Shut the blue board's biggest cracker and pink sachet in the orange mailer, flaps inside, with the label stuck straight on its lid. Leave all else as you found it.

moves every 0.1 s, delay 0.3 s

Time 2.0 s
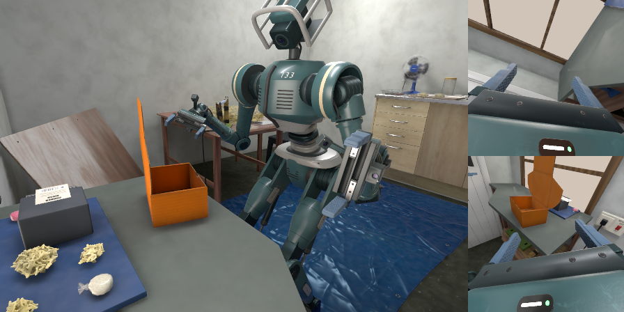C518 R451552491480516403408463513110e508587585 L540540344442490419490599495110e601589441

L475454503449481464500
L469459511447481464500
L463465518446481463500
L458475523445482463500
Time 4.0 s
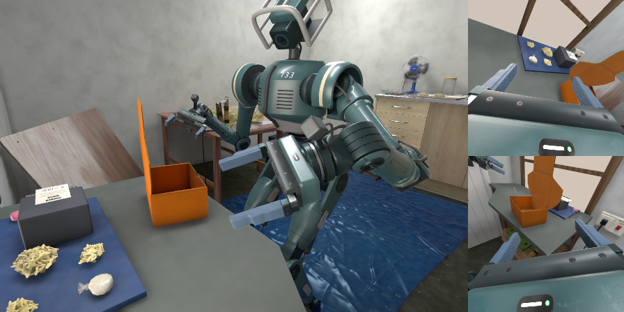C518 R451552491480516403408463513110e508587585 L498551344409542494481472594110e599553396

L515512490492502489500e501495498
L509507493495501493500
L504503496
hold
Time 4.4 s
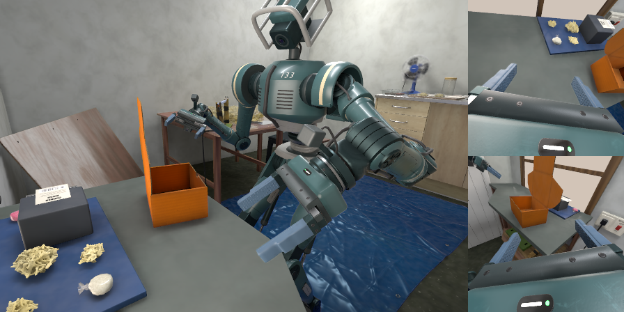C518 R451552491480516403408463513110e508587585 L507560337422561488482496598110e600550394

hold
hold
B503502493
B510504479
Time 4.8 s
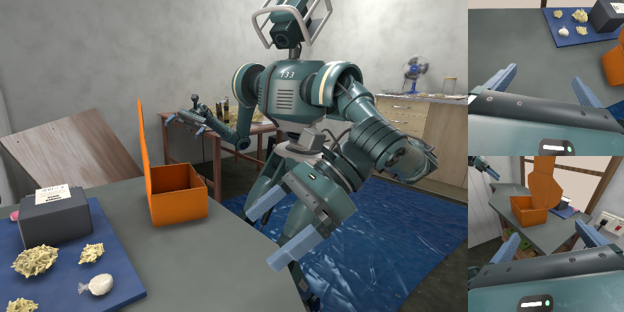C518 R451552491480516403408463513110e508587585 L508561336424564486482500598110e600549394

B518507463
B524510449
B529512438
B532513432
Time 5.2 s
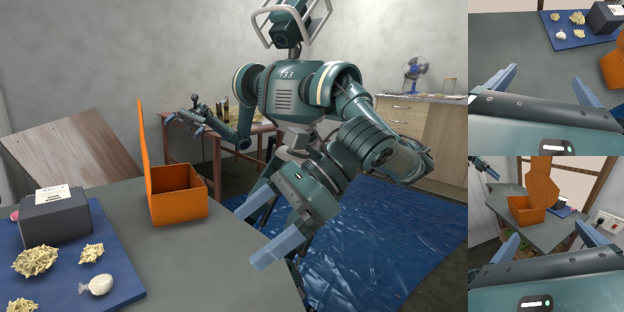C518 R447552494474516405409463519110e510587584 L496561335424564490488500599110e591549388

L500500500 B534513429
B533512431
B531511436
B526510446
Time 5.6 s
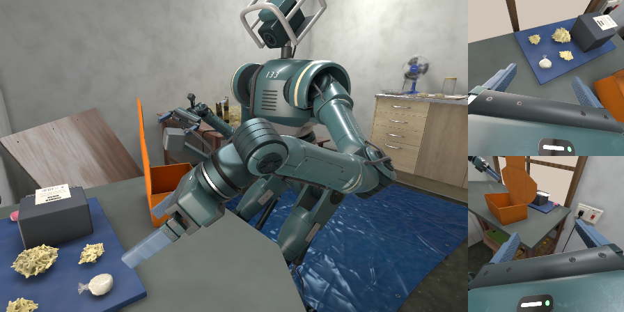C518 R437552504456516412414463536110e517587581 L454561339423564506507500600110e557549373

B519508459
L501499500500500500500 B512505473
hold
hold
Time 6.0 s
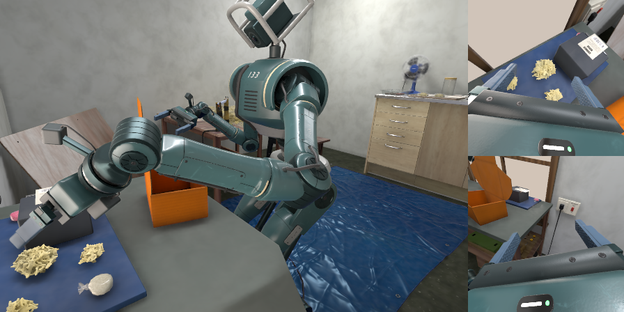C518 R430552514443516419421463549110e520587577 L421561348425564517523500597110e532549366

hold
hold
hold
hold
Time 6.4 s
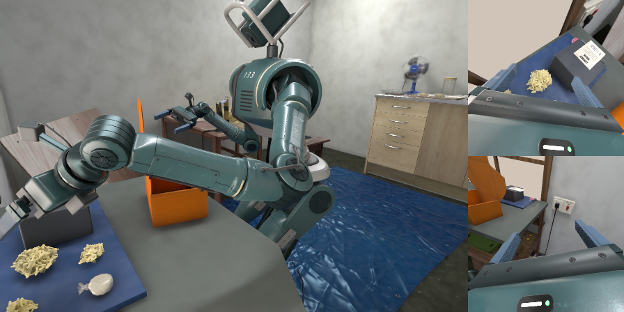C518 R429552516440516421423463551110e522587576 L416561351426564520526500597110e523549365

L499503500500502499497
L498507500499505498500
L497512499498509497497
L496516498498512496500
L496519499498513494497
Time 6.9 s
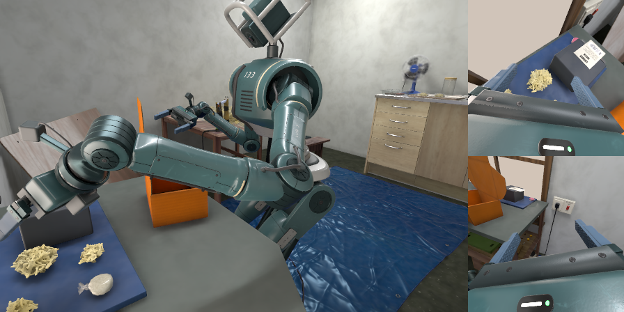C518 R429552516440516421423463551110e522587576 L415562351427565521528500596107e522549365

L495519499497514494500
L495519500497512495497
L495520501498509496500
L495521502499506498497
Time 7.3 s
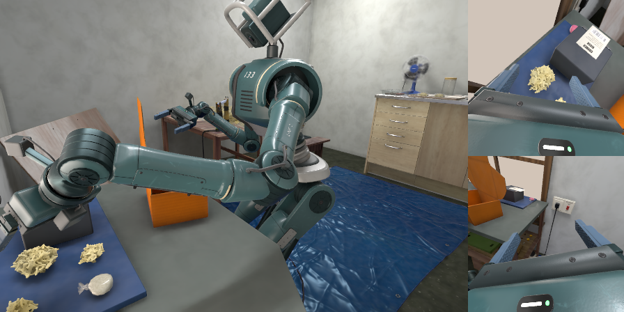C518 R429552516440516421423463551110e522587576 L414569351437571531545500590101e512547367

L494520503
L494519503500500500497
L494518503
L495514502500500499497
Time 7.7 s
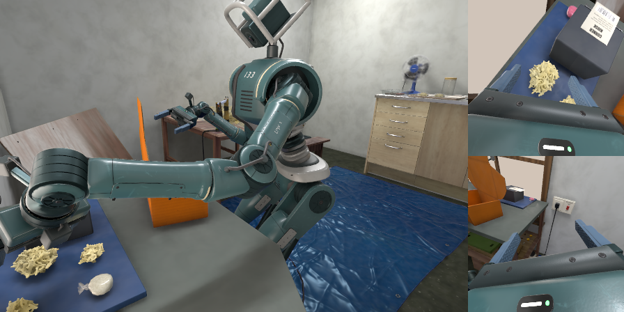C518 R429552516440516421423463551110e522587576 L411577351444574537556500583095e506546369

L497510502
L499504501500500500497
hold
hold
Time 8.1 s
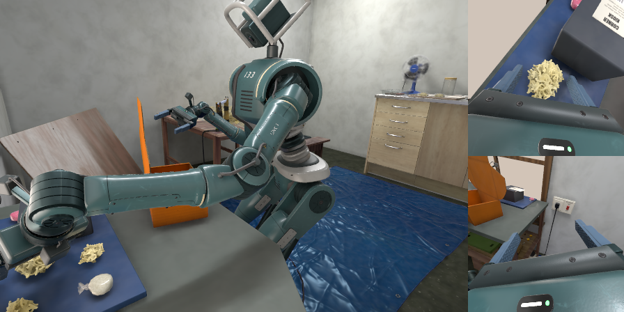C518 R429552516440516421423463551110e522587576 L409584352445574538556499583089e503548371

L500500500500500500497
hold
L500500500500500500497
hold
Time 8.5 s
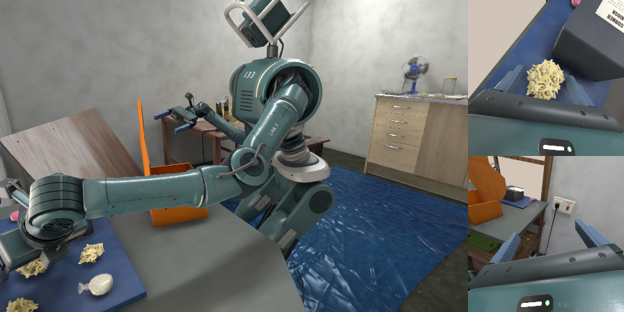C518 R429552516440516421423463551110e522587576 L409585353444574538556500583086e504548371

L500499500500500500497
hold
L500500500500500500497
hold
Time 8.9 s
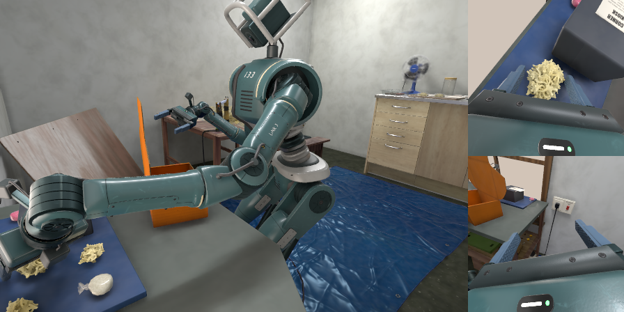C518 R429552516440516421423463551110e522587576 L409585353444574538556500583080e504548371

hold
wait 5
L502495499
L504489498
L507480496
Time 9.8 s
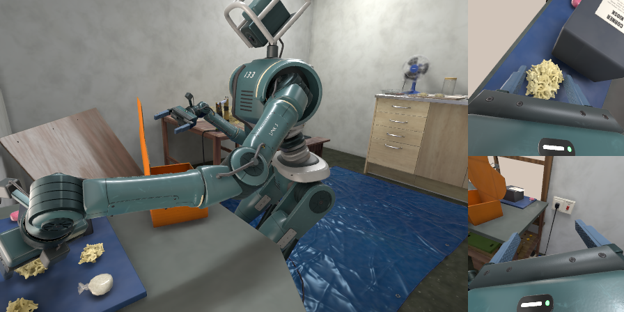C518 R429552516440516421423463551110e522587576 L409585353444574538556500583074e504548371

L512473496
L521467497499501500500
L530467499499503501500
L540473500500504501500e537499487
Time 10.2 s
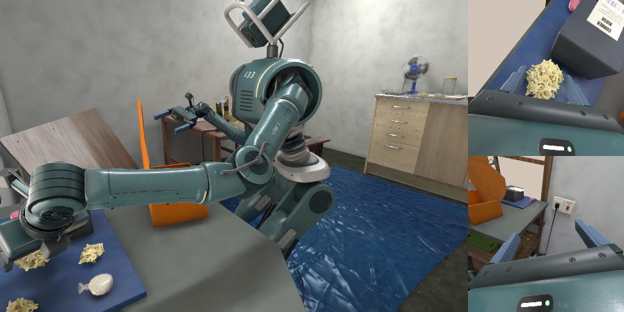C518 R429552516440516421423463551110e522587576 L412577351444574537556500583074e507546369

L548481502500505501500
L553489504500507501500
L555494507501508500500e552494492
L553499511501509500500e545504500
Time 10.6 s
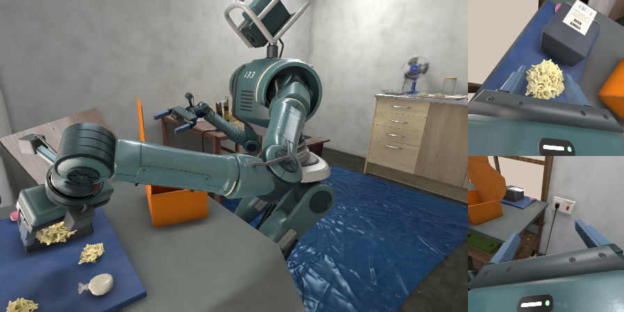C518 R429552516440516421423463551110e522587576 L428565351445574539559501580074e523545363

L551503515501510501500e539513506
L550505522502512501500e537514509
L548505529503514500500e534514511
L540503538503514500500
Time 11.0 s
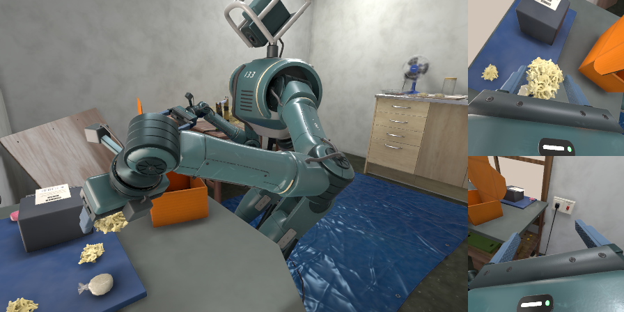C518 R429552516440516421423463551110e522587576 L451564355449573546569502573074e543546362

L532501545503515501500
L521497551503515501500
L510493553503514501500
L501491553503513501500
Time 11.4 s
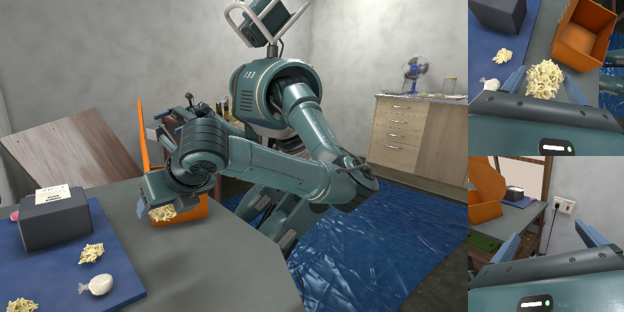C518 R429552516440516421423463551110e522587576 L469565371459570558582500558074e555553367

L495490549503511501500
L494491538502508500500
L495493525501505500500
L497496513501503501500
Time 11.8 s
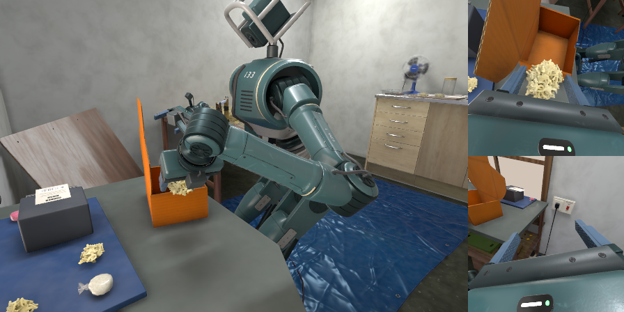C518 R429552516440516421423463551110e522587576 L470561393470568567591500541074e554554368

hold
L499500500
hold
L499500500
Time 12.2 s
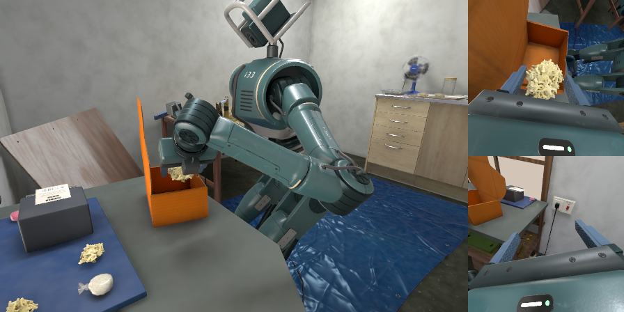C518 R429552516440516421423463551110e522587576 L469559400473567569593500536074e552553367

L497501506
L492503513498500499500
L485505523496499498500
L480507532495499498500
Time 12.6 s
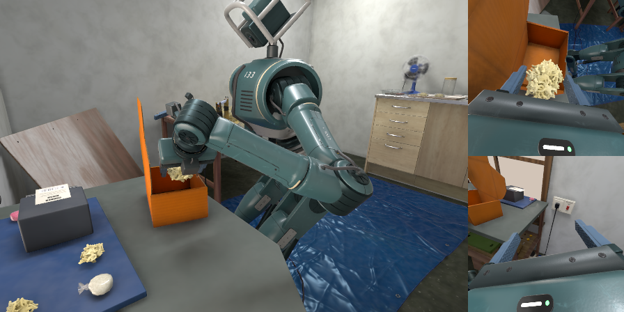C518 R429552516440516421423463551110e522587576 L468559401473567569593500536074e551553367

L479511536496500498500e475496495
L480516534496500499500e472506501
L484524527497499499500
L489532520
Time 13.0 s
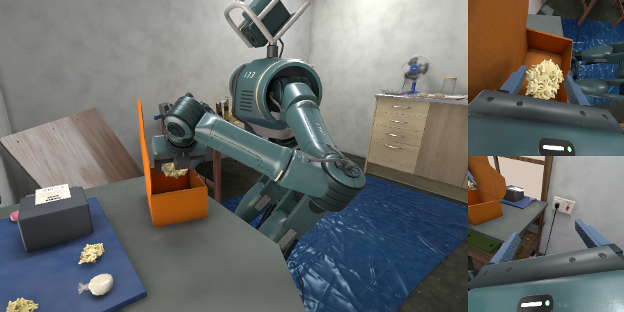C518 R429552516440516421423463551110e522587576 L462562411475572565593500536074e546549364

L493535513
L496534509
L498529506
L498522504
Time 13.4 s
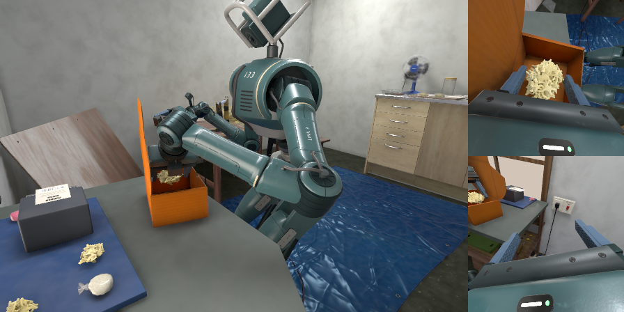C518 R429552516440516421423463551110e522587576 L455575422476574563593500537074e538555366

L499515502
L499509502499500500510
L500504501
hold
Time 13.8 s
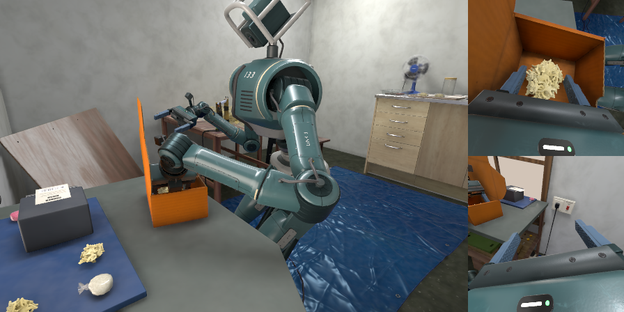C518 R429552516440516421423463551110e522587576 L455585425475574563593500537074e539559369

hold
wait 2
R495500503500501499480 L500495499
R490501507500502498500 L501488498
R484502511501503497500 L502476496
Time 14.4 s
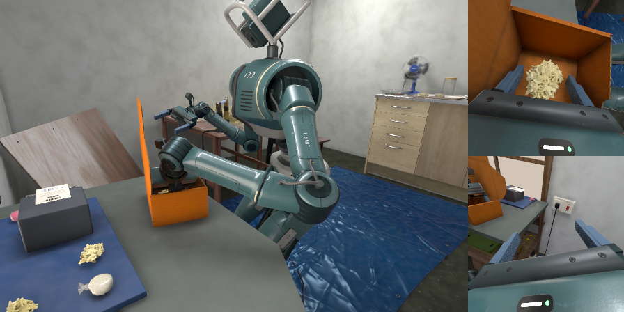C518 R429552516440516421423463551110e522587576 L455586425475575562593500537084e539559369

R480502514501505495500 L503465494
R475502517500506494500 L504456493500501500500
R472503519501506494500 L506452497501502499460
R470503521501506493500 L508452508501505498460
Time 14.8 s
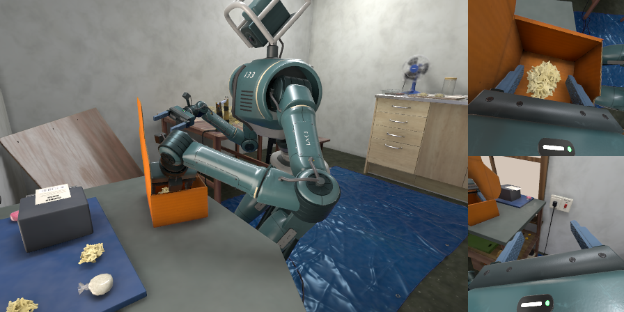C518 R424553520438518424423465554090e516586578 L455578423475575562593500537084e538555366

R469503522501507493500 L510455520501508498460e470494500
R469504523501508493500 L511458532502511497460
R469503522501507493500 L512461539502512497465
R469503522501507493500 L513465543501513497500
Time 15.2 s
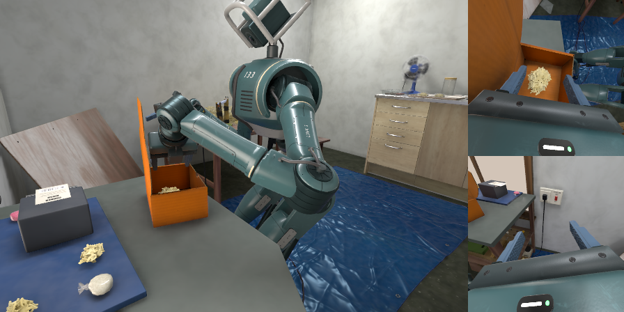C518 R412554528434525429425473560090e506584581 L458558424480575563595498532066e530550364

R469503522501507493500 L513469546501513498500
R469504522501507493500e475491502 L512474549502513498500
R469504523501507493500 L512479551502514498500
R469503523501507493500 L511485553501514499500
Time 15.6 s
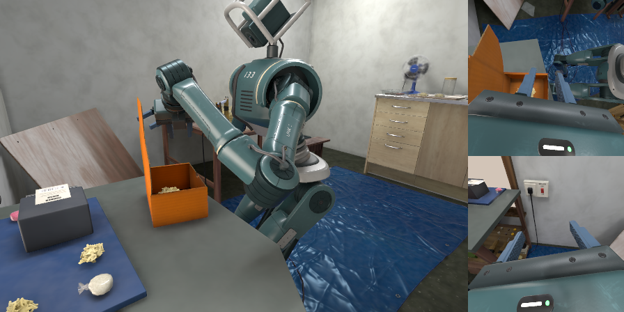C518 R399555537430533437429480568090e496580584 L463542441495574567599494514030e509548369

R469503523501508493500 L510490554500513499500
R470503523501508493500 L507496555500513500500
R470503522501507493500 L505501555500512501500
R470503522501507493500 L502506555499511502500
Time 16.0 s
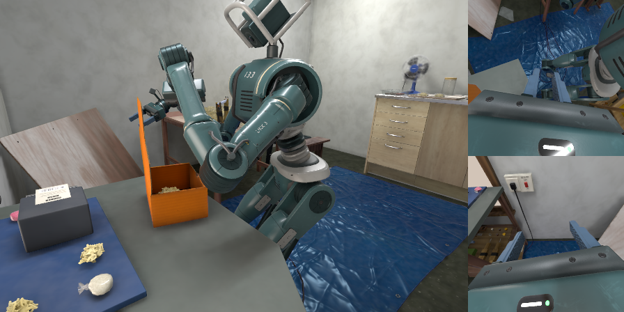C518 R385557547428542445435486574090e485575585 L468534464510574567599492494026e487546382

R470503523501507493500 L499509554498511502500e472499548
R470503523501507493500 L494512553498511503500
R470503522501508493500 L489514552497510503500
R471503522501508493500e475481493 L482514550496509504500
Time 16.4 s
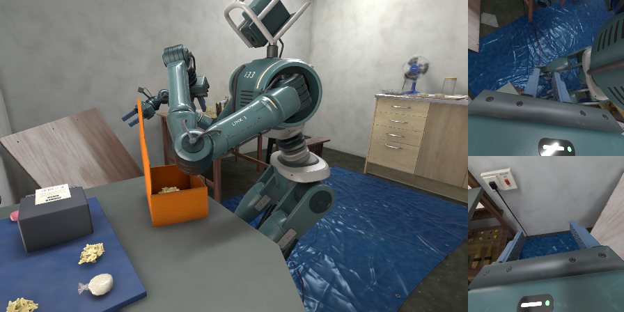C518 R373558555428549452441491580090e477570586 L470534485520575563597493478026e475544396

R473503521501507493500 L476513548495508505500
R476503518501506494500 L468509543494507506500
R479502516501505496500 L462505538493506507500
R484501513500504497500 L458500531493505507500e492465539
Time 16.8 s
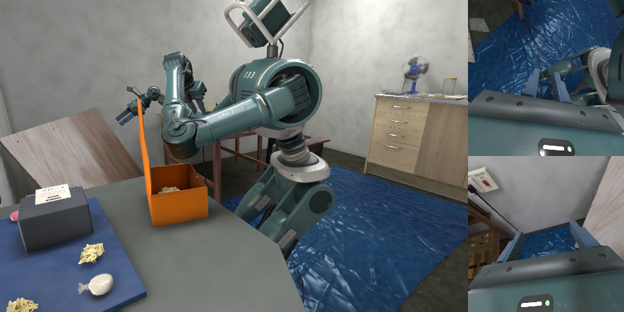C518 R359559566429559461450497586090e464560583 L465540510526580554592495462026e464539422

R489501509500503497500 L457495524493504506500e495455530
R494500505 L464493515495502505500e498459520
L474493508497501504500e500472515
L486496503
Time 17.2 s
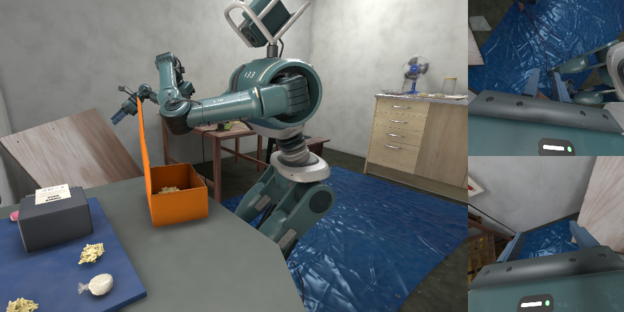C518 R350560572431563465455500590090e457553582 L450542525523588541588498453026e460523440

hold
hold
hold
B500500501
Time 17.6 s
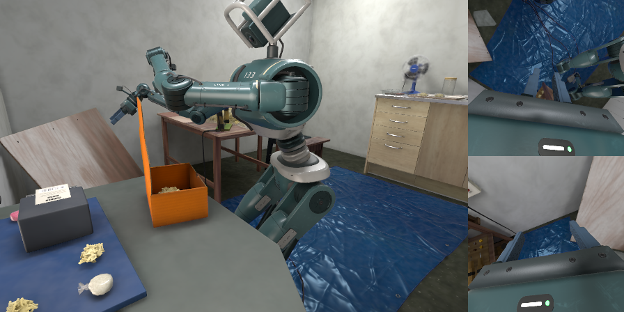C518 R349560573431564466456500590090e457553581 L441540528520591536588500452026e460516444

B499500506
B498500515
B497501526
B496502536
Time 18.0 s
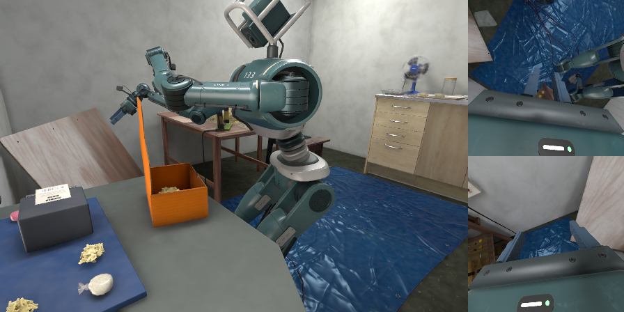C518 R349560572431564466456500590090e456553581 L441540528520591537588500452026e461516443

B496502546
B495502555
B494502563
B493502569
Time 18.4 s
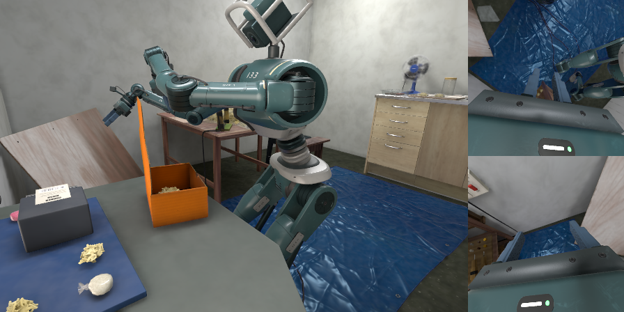C518 R345560555434564460448500586090e449553572 L439540519517591539592500460026e468516435

B492502574
B492503577
B492503579
B492503580
